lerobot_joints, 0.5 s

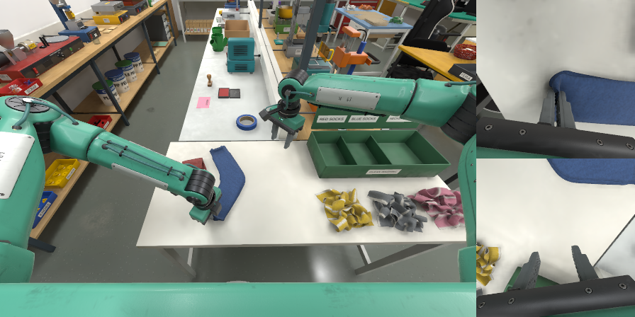R joints 96 34 -101 95 -86 82 -71, 619 -155 176, 0 0 -100, 77 64 0, 50. L joints 90 29 -122 125 65 -63 -14, 407 94 17, 7 -3 -100, 89 -44 8, 4. Torso joints 693. Base. Head 0 49. Camera 134 0 632, 66 0 -75, 0 -100 0
{"right_j1.pos": 96.0, "right_j2.pos": 34.5, "right_j3.pos": -100.9, "right_j4.pos": 94.5, "right_j5.pos": -85.8, "right_j6.pos": 82.0, "right_j7.pos": -70.6, "right_grip.pos": 46, "left_j1.pos": 90.3, "left_j2.pos": 28.9, "left_j3.pos": -122.3, "left_j4.pos": 124.7, "left_j5.pos": 65.4, "left_j6.pos": -62.9, "left_j7.pos": -13.9, "left_grip.pos": 4, "t1.pos": 693.4, "forward.pos": 0.0, "left.pos": 0.0, "turn_left.pos": 0.0, "pan.pos": -0.1, "tilt.pos": 48.6}

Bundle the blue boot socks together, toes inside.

{"right_j1.pos": 96.0, "right_j2.pos": 34.5, "right_j3.pos": -100.9, "right_j4.pos": 94.6, "right_j5.pos": -85.8, "right_j6.pos": 82.0, "right_j7.pos": -70.5, "right_grip.pos": 46, "left_j1.pos": 93.3, "left_j2.pos": 27.9, "left_j3.pos": -119.7, "left_j4.pos": 122.7, "left_j5.pos": 76.4, "left_j6.pos": -65.3, "left_j7.pos": -19.4, "left_grip.pos": 6, "t1.pos": 693.4, "forward.pos": 0.0, "left.pos": 0.1, "turn_left.pos": 0.0, "pan.pos": -0.1, "tilt.pos": 48.6}
